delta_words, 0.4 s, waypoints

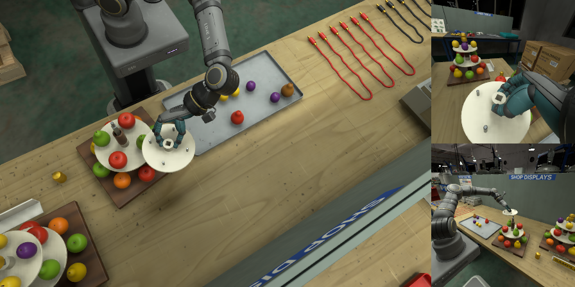R -81 685 282, -12 79 -60, -98 0 20, 22, tips 12 21 104, 18 56 105, 4 57 105. Base. Camera 909, 6 92 38, 100 -6 0

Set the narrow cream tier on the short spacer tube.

R left 76 up 79 away 61 cw 23 close 15t502513497i499490497m500498499 B500500500
